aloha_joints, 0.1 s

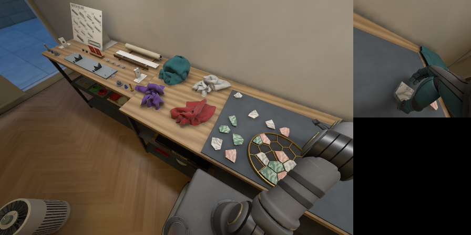R joints 12 46 -20 77 -3 26 30, 583 -280 42, 0 0 -100, 65 -76 0, 52, tips 13 6 105, 18 71 105, 3 72 105. Torso joints 474. Base. Camera 2 195 635, 49 29 -82, 51 -86 0
[0.203, 0.801, -0.357, 1.336, -0.059, 0.450, 0.523, 0.65, 0.013, 0.006, 0.105, 0.018, 0.071, 0.105, 0.003, 0.072, 0.105, 0.474, 0.000, 0.000, 0.000]

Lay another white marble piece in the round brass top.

[0.198, 0.817, -0.360, 1.347, -0.059, 0.426, 0.532, 0.66, 0.013, 0.006, 0.105, 0.018, 0.072, 0.105, 0.003, 0.072, 0.105, 0.474, 0.000, 0.000, 0.000]
